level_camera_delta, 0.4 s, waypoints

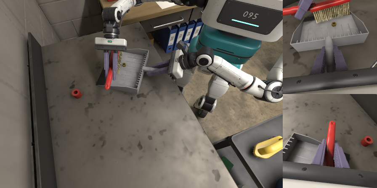R -136 564 389, -6 65 -76, -100 0 8, 22. L 48 599 449, -77 61 18, 23 0 97, 22. Camera 636, 0 88 47, 100 -1 0

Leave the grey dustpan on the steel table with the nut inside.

R419495505501500500478 L500500500500500499478
